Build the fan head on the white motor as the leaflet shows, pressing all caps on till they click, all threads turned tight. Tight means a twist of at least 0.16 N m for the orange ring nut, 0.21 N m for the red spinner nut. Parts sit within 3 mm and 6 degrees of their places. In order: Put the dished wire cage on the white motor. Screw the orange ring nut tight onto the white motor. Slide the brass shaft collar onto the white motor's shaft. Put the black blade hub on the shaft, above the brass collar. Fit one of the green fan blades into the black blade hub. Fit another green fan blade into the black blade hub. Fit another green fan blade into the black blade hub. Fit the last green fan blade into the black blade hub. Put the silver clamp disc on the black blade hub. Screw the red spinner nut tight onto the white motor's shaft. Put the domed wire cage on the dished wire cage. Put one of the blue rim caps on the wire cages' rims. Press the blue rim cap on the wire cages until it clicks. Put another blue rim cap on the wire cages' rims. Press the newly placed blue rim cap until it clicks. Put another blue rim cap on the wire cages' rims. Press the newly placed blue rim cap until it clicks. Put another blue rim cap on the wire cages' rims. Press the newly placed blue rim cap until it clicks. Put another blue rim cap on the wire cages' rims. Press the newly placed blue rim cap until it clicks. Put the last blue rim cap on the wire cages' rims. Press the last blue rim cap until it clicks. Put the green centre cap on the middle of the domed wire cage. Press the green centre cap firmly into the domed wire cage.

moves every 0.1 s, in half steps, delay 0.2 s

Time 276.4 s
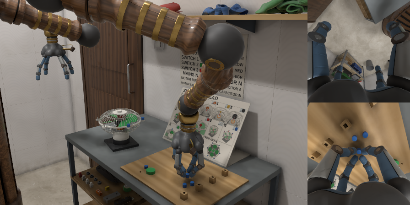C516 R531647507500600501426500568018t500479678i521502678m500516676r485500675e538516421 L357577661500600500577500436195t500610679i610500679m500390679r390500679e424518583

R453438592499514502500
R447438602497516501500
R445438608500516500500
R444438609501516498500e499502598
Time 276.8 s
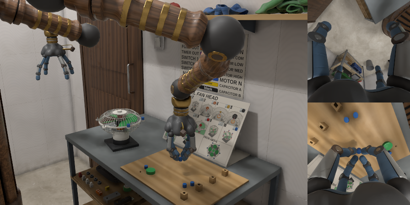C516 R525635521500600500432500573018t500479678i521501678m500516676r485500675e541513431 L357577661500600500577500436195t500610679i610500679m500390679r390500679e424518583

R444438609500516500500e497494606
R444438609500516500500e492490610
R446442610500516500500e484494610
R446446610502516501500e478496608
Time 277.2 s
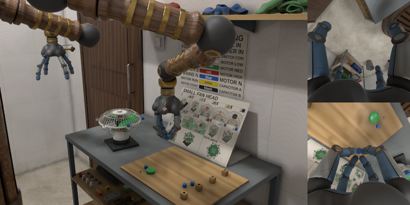C516 R512621545500600500441500581018t500479678i521501678m500516676r485500675e541512452 L357577661500600500577500436195t500610679i610500679m500390679r390500679e424518582

R444454609502516501500e471498608
R445466608501516498500e463500610
R447478609501516498500e454506609
R447488609503516499500e447508609
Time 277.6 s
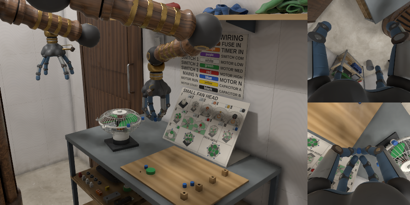C516 R500610569500600499452500588018t500479678i521501678m500516676r485500675e536510475 L357578661500600500577500436195t500610679i610500679m500390679r390500679e424518582

R445496608503516499500e439508606
R445500608503516499500e430510605
R446504606503516499500e423510600
R451510599503514499500e419512593
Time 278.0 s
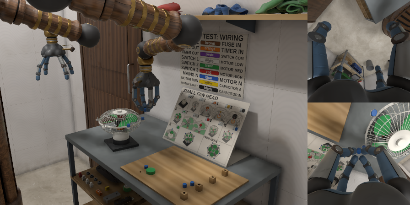C516 R488607593500600499464501593018t500479678i521501678m500516676r485500675e524511499 L357578661500600500577500436195t500610679i610500679m500390679r390500679e424518582

R458514588504512498500e420514581
R468520570504510498500e428512565
R477520545504508498500
R490512522
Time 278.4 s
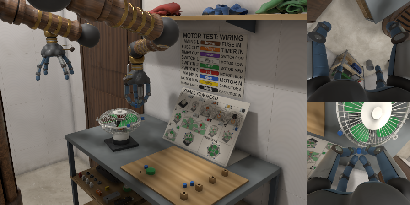C516 R477609615500600499474501597018t500479678i521501678m500516676r485500675e507513519 L357578661500600500577500436195t500610679i610500679m500390679r390500679e424518582

R500506507
hold
hold
Rt499504498i496495499
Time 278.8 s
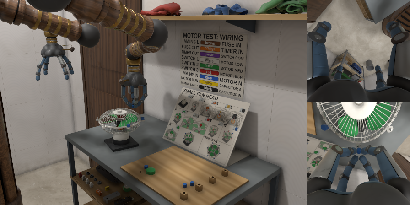C516 R473612623501600500478501597018t500479678i521501678m500516676r485500675e499514525 L357578661500600500577500436195t500610679i610500679m500390679r390500679e424518582

R499498497
hold
hold
R503498495
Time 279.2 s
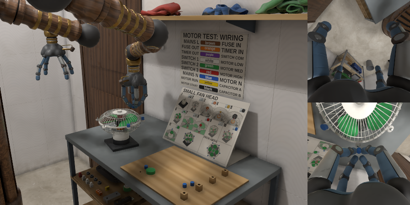C516 R473613623501600500477500597018t500479678i522501679m500516676r485500675e499514524 L357578661500600500577500436195t500610679i610500679m500390679r390500679e424518582

hold
hold
hold
hold
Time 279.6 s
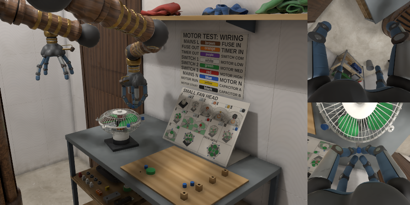C516 R474613622501600500477500597018t500479678i522501679m500516676r485500675e500514524 L357578661500600500577500436195t500610679i610500679m500390679r390500679e424518582

R501500496
R500502493
R500506493
R502508494
R502508494t499504498i494496497
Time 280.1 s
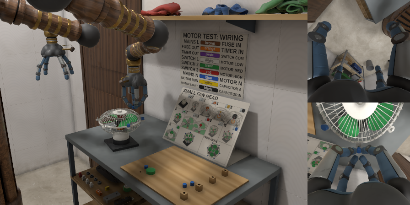C516 R474613622501600500477500597018t500479678i522501679m500516676r485500675e500515524 L357578661500600500577500436195t500610679i610500679m500390679r390500679e424518582

R499508494
R499506494
R501504496
R501504496
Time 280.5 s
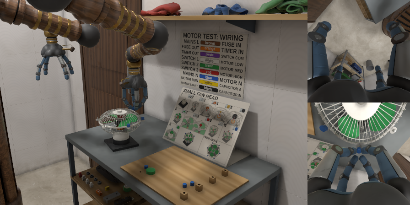C516 R474615622501600500477500597018t500479678i522501679m500516676r485500675e499516524 L357578661500600500577500436195t500610679i610500679m500390679r390500679e424518582

hold
R499502497
R499504497
R501506496
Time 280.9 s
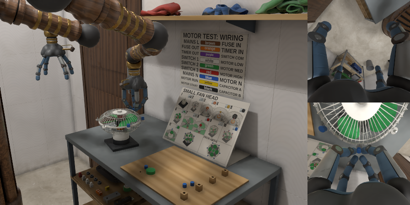C516 R474617621501600500477500597018t500479678i522501679m500516676r485500675e499517523 L357578661500600500577500436195t500610679i610500679m500390679r390500679e424518582

R501506496
R499506497
R499506497
R501504496t499503499
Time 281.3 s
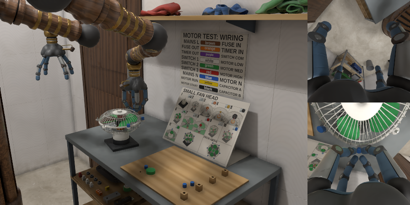C516 R474618621501600500477500597018t500479678i522501679m500516676r485500675e499518524 L357578661500600500577500436195t500610679i610500679m500390679r390500679e424518582

R501502496
hold
hold
hold
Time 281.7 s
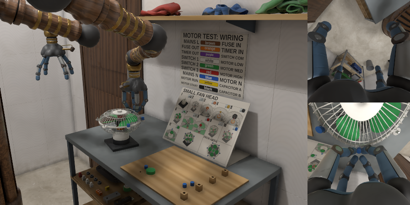C516 R474619621501600500477500597018t500479678i522501679m500516676r485500675e498518524 L357578661500600500577500436195t500610679i610500679m500390679r390500679e424518582

Rt500502499i497498499
R501498498t500501500i499500500
Rt500499500i501500500m500501500r499500500
R500498500t500498500i502499500m500502500r498500500
Rt500497499i503499499m500503500r497500500
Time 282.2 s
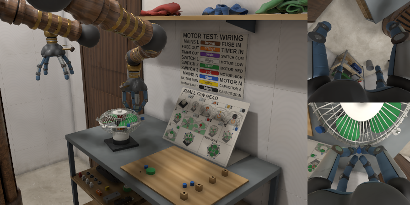C516 R474619622501600500477500597018t500478678i522501679m500516676r485500675e498518524 L357578661500600500577500436195t500610679i610500679m500390679r390500679e424518582

R501496498t500497499i503499499m500504500r496500500
R501492498t500493500i507499500m500509502r490500502
R499484497t500494501m500510503r489500503
R499480494m500509503r490500503
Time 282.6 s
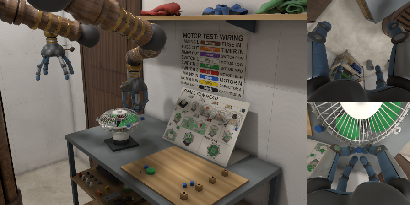C516 R474619622501600500477500597024t500475678i525501678m500518675r482500675e497518524 L357578661500600500577500436195t500610679i610500679m500390679r390500679e424518582

R499478497m500506502e497488508
R485484512r497500501e478488522
R470490523r498500501
R476502515
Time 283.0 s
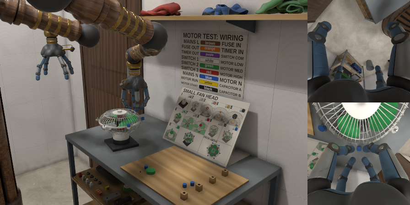C516 R474616622501600500478500597039t500470679i531500679m500528678r471500678e499516524 L357578661500600500577500436195t500610679i610500679m500390679r390500679e424518582

R491508503m500501500
R501512496
R502514494
R501518496
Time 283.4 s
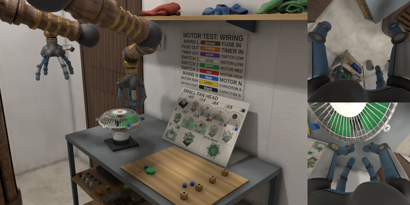C516 R470616626501600500478500597041t500470678i531500679m500530679r470500679e494516528 L357578661500600500577500436195t500610679i610500679m500390679r390500679e424518582

R499518497502500501500t500497502
R501520498
hold
Rt500495504
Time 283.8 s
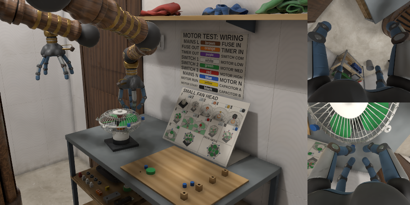C516 R470617625501600499478501597039t500472677i531500679m500530679r470500679e493517528 L357577661500600500577500436195t500610679i610500679m500390679r390500679e424518582

Rt500494504
Rt500493504
Rt500492504
Rt500492505
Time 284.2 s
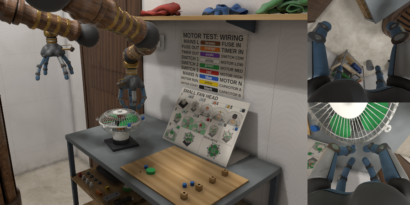C516 R470617626501600498478502597039t500473677i531500679m500530679r470500679e492517529 L357578661500600500577500436195t500610679i610500679m500390679r390500679e424518583

Rt500491505
R501516496
R501508496t500491505
R501490491t500490504
R504472483504498501500t500491504
R505454467504492501500t500494502e544478477
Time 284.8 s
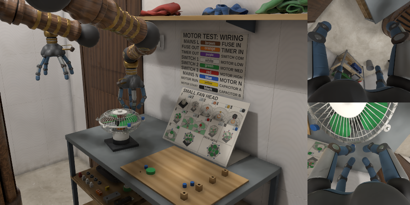C516 R470616626501600499477501597041t500470679i531500679m500530679r470500679e492517529 L357578661500600500577500436195t500610679i610500679m500390679r390500679e424518583

R508446448502486501500t500504498e557472466
R513456422500482500500t500507497e566482448
R517474403499476502500e572492432
R520486391499472502500t500503498e573494423
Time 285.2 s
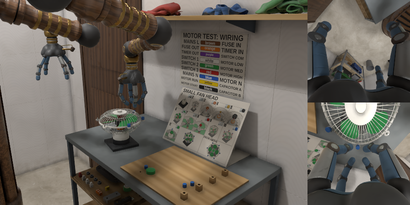C516 R472607618501600501470500596047t500464681i531500679m500531679r470500679e503512523 L357578661500600500577500436195t500610679i610500679m500390679r390500679e424518582

R521496382497470501500e567500417
R521502379497468501500e561500416
R521510379497468501500e555500414
R521524379496468502500e548508410
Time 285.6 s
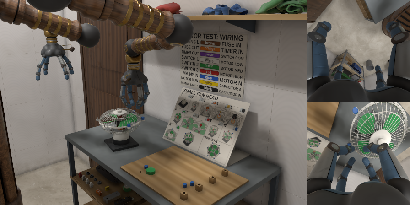C516 R476605594501600501451499587042t500469679i531500679m500531679r470500679e520510505 L357578661500600500577500436195t500610679i610500679m500390679r390500679e424518583

R521540379496468502500e540512411
R522560377497470501500e532518413
R522578380497470501500e524524413
R521590382497470501500e517528417
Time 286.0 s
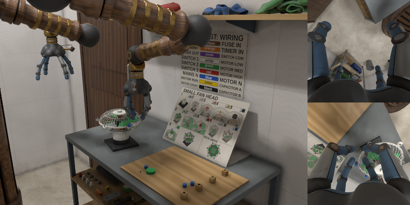C516 R481612568500600501431499573042t500469679i531500679m500531679r470500679e532511485 L357577661500600500577500436195t500610679i610500679m500390679r390500679e424518583

R519592385498470499500e512526424
R515588395500472500500e507524432
R513580412499478502500
R511564437498484499500
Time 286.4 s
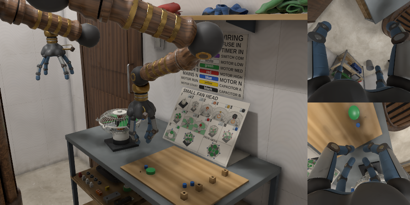C516 R486631543500600501417500555042t500469679i531500679m500531679r470500679e537516465 L357578661500600500577500436195t500610679i610500679m500390679r390500679e424518583

R505546460498490499500
R502526479
R500512493
R499504497500500500500
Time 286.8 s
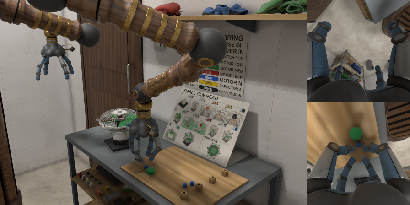C516 R489644531500600500411500546042t500469679i531500679m500531679r470500679e537521456 L357577661500600500577500436195t500610679i610500679m500390679r390500679e424518583

hold
R498498499
hold
hold
hold
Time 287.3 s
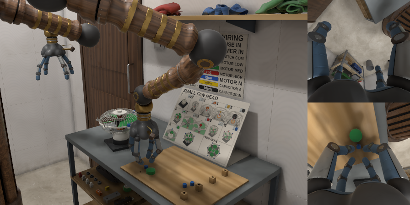C516 R489645531500600500411500546042t500469679i531500679m500531679r470500679e537522455 L357577661500600500577500436195t500610679i610500679m500390679r390500679e424518582

R497498501
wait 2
R498504499
R498508499
R498514499
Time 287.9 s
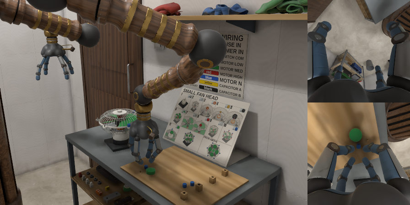C516 R488645531500600500411500546042t500469679i531500679m500531679r470500679e537522455 L357578661500600500577500436195t500610679i610500679m500390679r390500679e424518582

R500518500
R498520499
R498518499
R498514499
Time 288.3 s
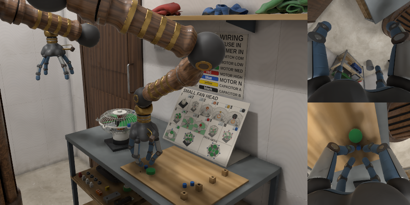C516 R489649531500600500411500546042t500469679i531500679m500531679r470500679e536524456 L357577661500600500577500436195t500610679i610500679m500390679r390500679e424518582

R498508499
hold
R498500499
hold
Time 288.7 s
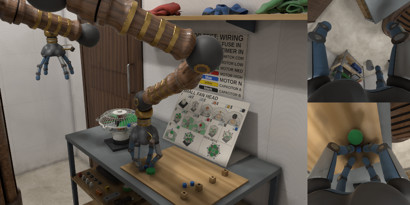C516 R489652531500600500411500546042t500469679i531500679m500531679r470500679e535526456 L357577661500600500577500436195t500610679i610500679m500390679r390500679e424518582

Rr499500500
Rt500502500i497500500m500498500r502500500
Rt500508500i492500500m500492500r508500500
Rt500511500i488500500m500488500r512500500
Ri491500500m500492500r508500500
Rt500503498i494500497m500494497r506500497
Rt500503497i492500495m500494496r506500496
